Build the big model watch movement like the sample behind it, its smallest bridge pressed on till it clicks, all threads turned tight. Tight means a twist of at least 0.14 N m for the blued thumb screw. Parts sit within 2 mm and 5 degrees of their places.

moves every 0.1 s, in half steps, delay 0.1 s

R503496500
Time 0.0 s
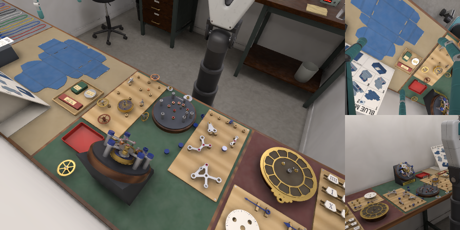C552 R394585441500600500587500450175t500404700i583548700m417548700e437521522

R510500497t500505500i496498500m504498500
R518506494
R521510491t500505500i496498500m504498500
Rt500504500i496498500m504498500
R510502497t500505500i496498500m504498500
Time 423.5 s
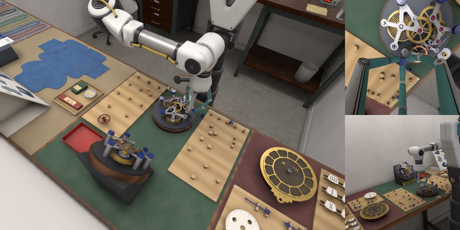C552 R533651375500600500553500585014t500488699i513508699m489507699e453577414

R502500503500616500500t500504499i494497498m507497498
R504500505500580500500t500499500i500501500m499500500
R504500502500544500500t500499500i501501500m499501500
R504500502t500499500i501501500m499501500
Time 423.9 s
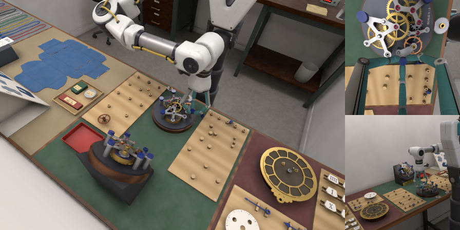C552 R533651375500600500592500539017t500486699i514508699m487507699e454583417

Rt500499500i502501500m499501500
Rt500498500i502501500m498501500
Rt500498499
Ri499500500
R503498500500496500500t500498500i500499500
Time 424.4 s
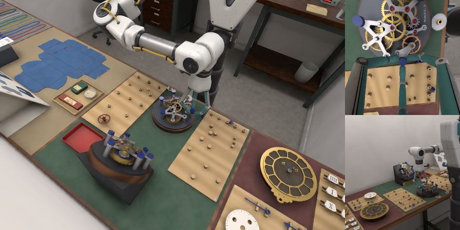C552 R533651375500600500594500534023t500484699i516510699m485509699e455584418

R503496500500478500500t500498501i501500500m499500500
R503496500500456500500t500498501
R503494500500438500500
R503494500500426500500
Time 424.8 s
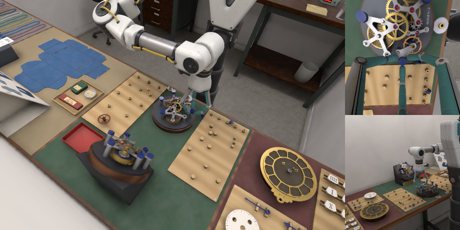C552 R533651375501600500589499546025t500481699i517509699m484509699e455583417

R503496500501406502500
R503496500498384501500
R504496502498366501500
R503496500500356500500
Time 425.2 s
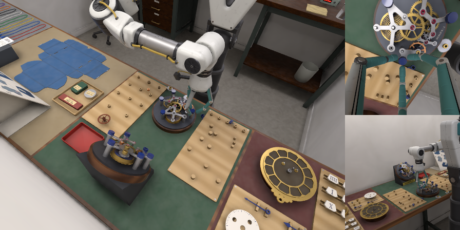C552 R533651375500600500554500584025t500481699i517510699m484509699e454579415

R502496503500352500500
R503496500500352500500
R501496502500352500500e491448482
R503496500500352500500
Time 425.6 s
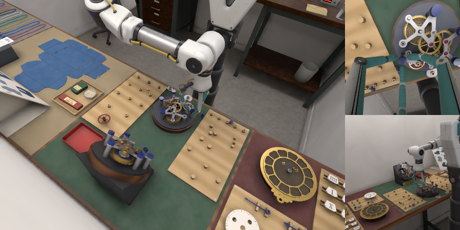C552 R533650375500600500479500598025t500481699i517510699m484509699e452572412

R501498502500350500500
R503498500500350500500
R503498500500350500500
R503498500500352500500
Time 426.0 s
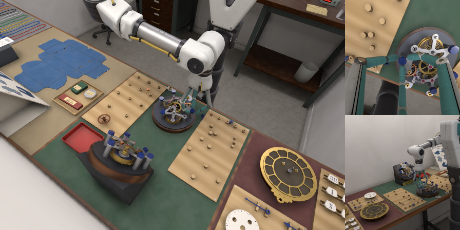C552 R533650375500600500415500552025t500481699i517510699m484509699e452565408

R503498500500352500500
R504498502500352500500
R501498502500350500500
R502500503500350500500
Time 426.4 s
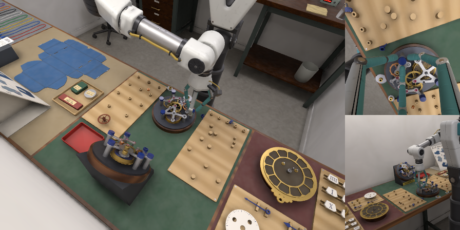C552 R533650375500600500403500476025t500481699i517510699m484509699e452559406

R501498502500352500500
R503498500500352500500
R503498500500352500500
R503500500500350500500e504464489
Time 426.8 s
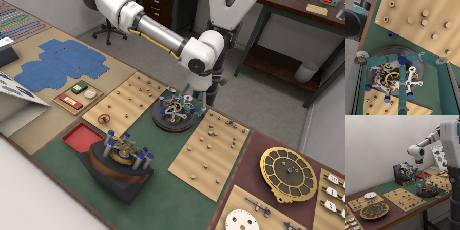C552 R533650375500600500450500413025t500481699i517510699m484509699e453554404

R503500500500350500500
R503500500500350500500
R503502500500352500500
R503502500500358500500t500503500i498499500m502499500
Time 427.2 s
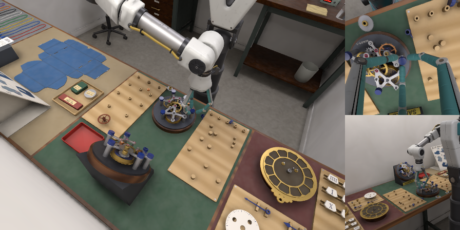C552 R533650375500600500528500404025t500481699i517510699m484509699e454548402

R501502502500386500500t500505500i496498500m504498500
R503500500500422500500t500505500m504498500
R503500500500456500500t500505500i496498500m504498500
Rt500499500i496498500m501500500
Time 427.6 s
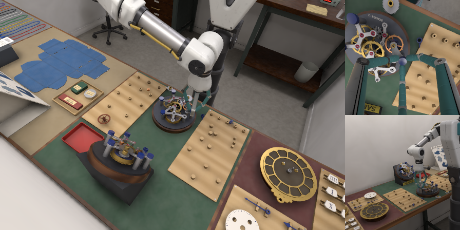C552 R533651375501600500577500436018t500485700i514508699m486508700e454545401

Rt500504499i497498499m505498499
Rt500512495i488493495m514492494
Rt500516494i484490493m518490492
hold
R503498500498508501500
